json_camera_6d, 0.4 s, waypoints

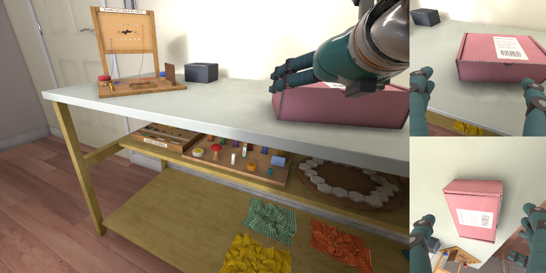R 416 -182 345, -26 70 66, -22 62 -75, 126, tips 0 -74 146, 12 74 146, -12 74 146. L 194 -88 322, 21 -1 98, 97 10 -21, 126, tips 0 75 145, 12 -74 147, -12 -74 146. Base. Head 17 25. Camera 936, 0 -90 -43
{"right": {"position": [0.416, -0.182, 0.345], "rotation": [0.940, 0.342, 0.008, -0.219, 0.622, -0.751], "gripper": 0.126, "thumb": [0.000, -0.074, 0.146], "index": [0.012, 0.074, 0.146], "middle": [-0.012, 0.074, 0.146]}, "left": {"position": [0.194, -0.088, 0.322], "rotation": [0.097, -0.995, -0.034, 0.973, 0.102, -0.208], "gripper": 0.126, "thumb": [0.000, 0.075, 0.145], "index": [0.012, -0.074, 0.147], "middle": [-0.012, -0.074, 0.146]}, "base": [0.000, 0.000, 0.000], "head": [0.296, 0.445]}

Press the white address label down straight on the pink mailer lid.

{"right": {"position": [0.471, -0.194, 0.310], "rotation": [0.877, 0.464, 0.126, -0.222, 0.623, -0.750], "gripper": 0.126, "thumb": [0.000, -0.075, 0.146], "index": [0.012, 0.075, 0.147], "middle": [-0.012, 0.074, 0.146]}, "left": {"position": [0.116, -0.120, 0.306], "rotation": [0.107, -0.994, 0.017, 0.974, 0.102, -0.202], "gripper": 0.126, "thumb": [0.000, 0.075, 0.145], "index": [0.012, -0.074, 0.146], "middle": [-0.012, -0.074, 0.146]}, "base": [0.000, 0.000, 0.000], "head": [0.294, 0.445]}
